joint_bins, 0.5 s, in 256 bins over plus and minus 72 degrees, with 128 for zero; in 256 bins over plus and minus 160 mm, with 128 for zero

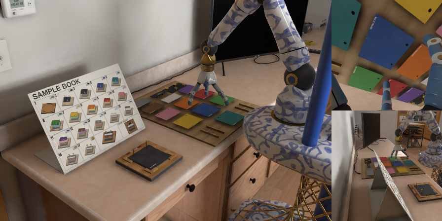R joints 11 27 16 119 -12 35 12, 457 15 828, 0 0 -100, 100 2 0, 142, tips 0 -112 126, 69 40 147, -70 40 147. Torso joints 479. Base. Camera -312 1235 1492, 57 -69 -45, -77 -64 1

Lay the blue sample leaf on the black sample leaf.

126 133 126 130 126 121 130 255 128 128 128 128 128 128 128 128 128 128 128 128 128
